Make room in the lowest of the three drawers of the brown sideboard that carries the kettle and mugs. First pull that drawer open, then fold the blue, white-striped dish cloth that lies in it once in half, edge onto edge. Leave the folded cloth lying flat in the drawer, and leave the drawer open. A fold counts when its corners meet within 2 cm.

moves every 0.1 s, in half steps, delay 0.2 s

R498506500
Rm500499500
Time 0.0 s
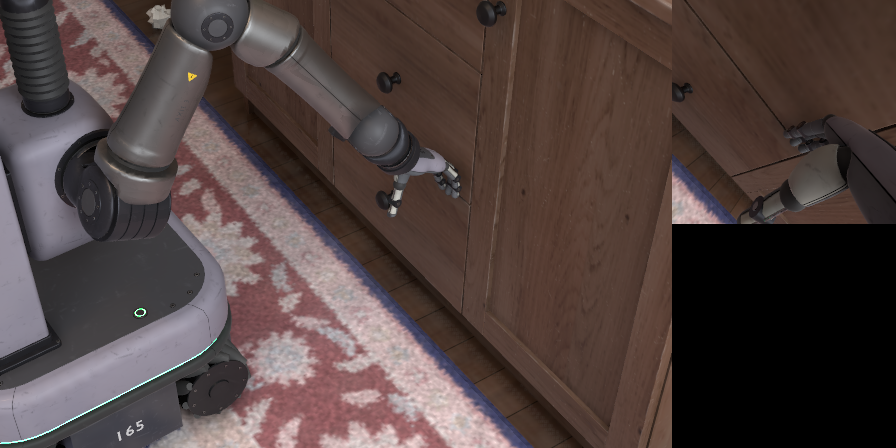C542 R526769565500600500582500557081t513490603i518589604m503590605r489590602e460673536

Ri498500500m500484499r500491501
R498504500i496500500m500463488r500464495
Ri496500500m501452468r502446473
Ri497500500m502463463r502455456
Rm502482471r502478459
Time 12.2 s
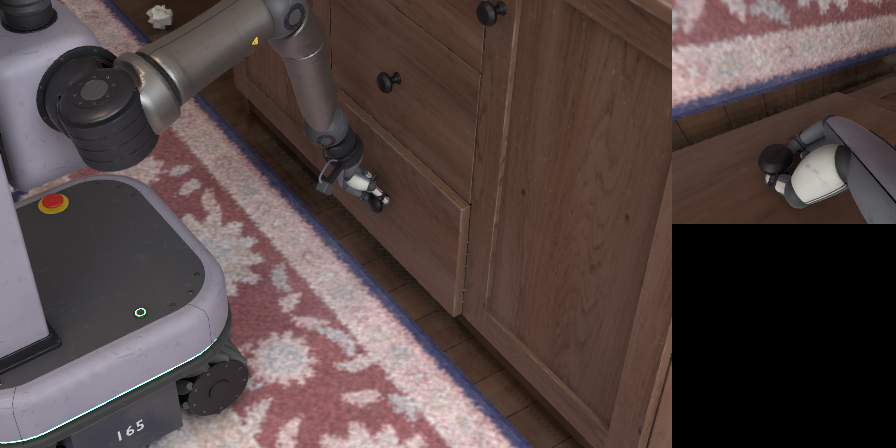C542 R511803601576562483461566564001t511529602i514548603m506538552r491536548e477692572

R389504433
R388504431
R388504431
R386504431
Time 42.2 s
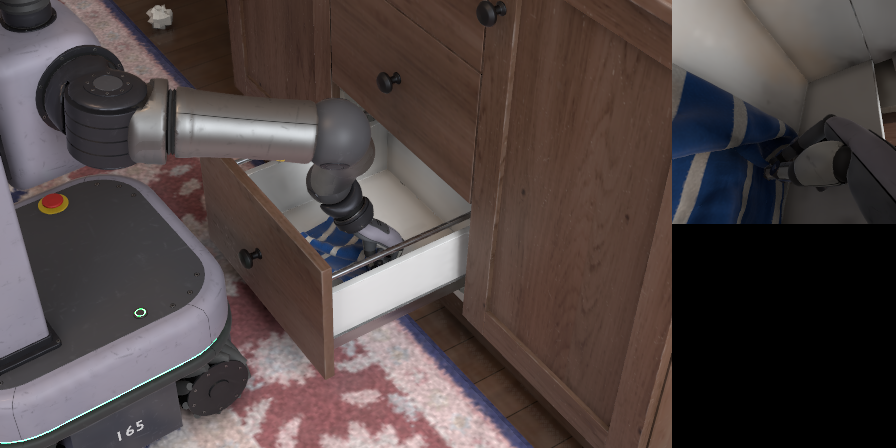C542 R512817574490597477598513515000t512534606i514545606m506538553r491535547e496715532

R489496478471462505500
R489496478469460505500
R492498476468460507500
R494502477468462507500
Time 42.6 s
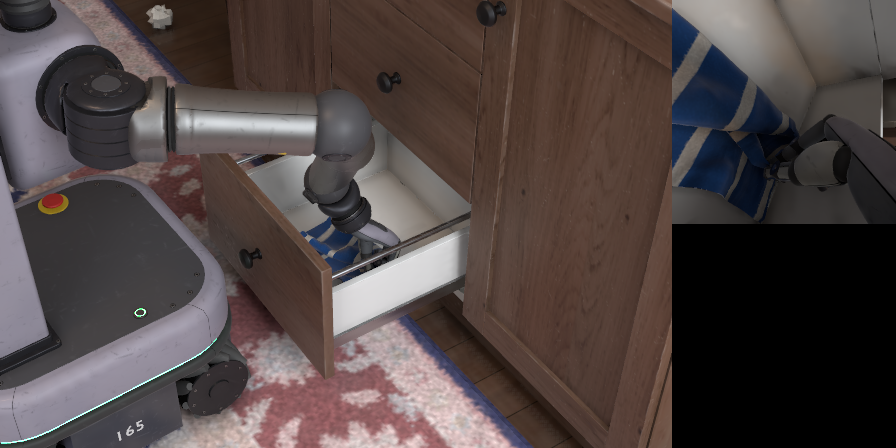C542 R510816570494592461593519532000t512534606i514545606m506538553r491536546e496712533

R496504477468462507500e500486510
R496508477468462507500
R498510477469462505500
R497510479473464506500
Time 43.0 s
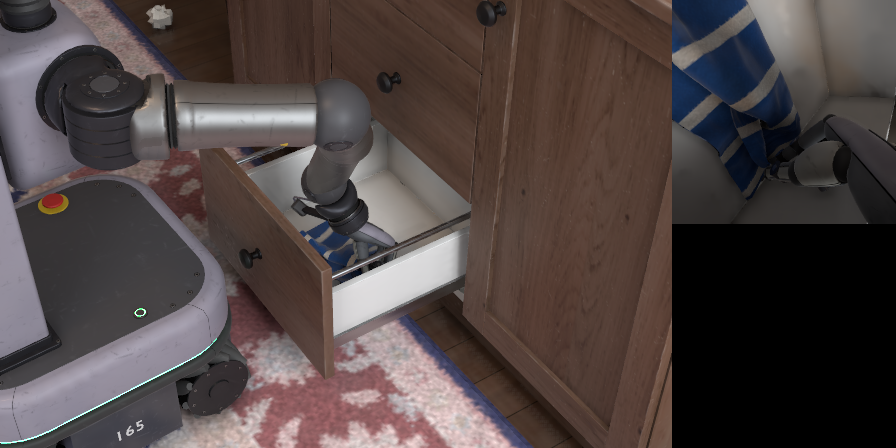C542 R509816565500584445583530546000t512534606i514545606m506538553r491536546e496711536

R499508484479474505500
R500504490488484502500
hold
hold
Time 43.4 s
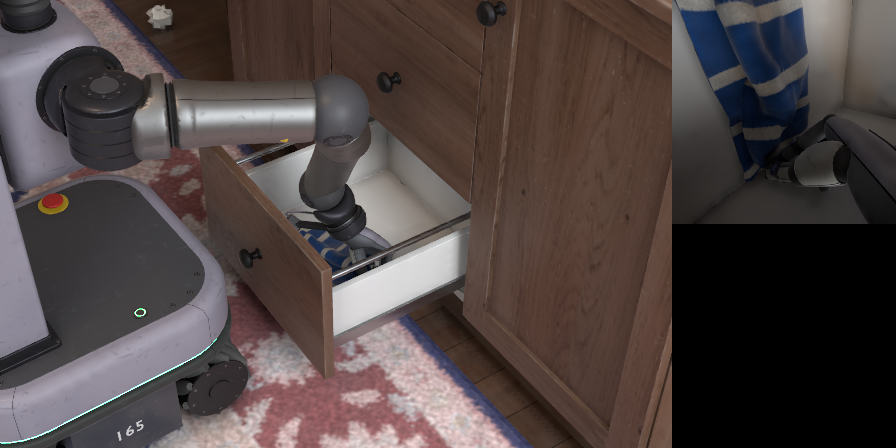C542 R509817562508576436574539555000t512534606i514545606m506538553r491536546e495711539

hold
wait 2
R498488502497500506500
R496474499494502513500
R490462496488502522500
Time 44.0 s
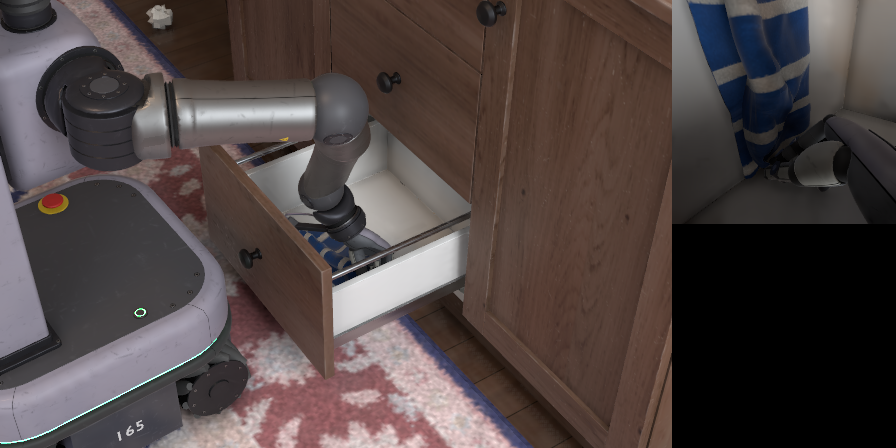C542 R509817562509575435573539555000t512534606i514545606m506538553r491536546e495711539

R483462491486502526500
R476472488484502526500
R474482486486502522500
R480494489489502516500
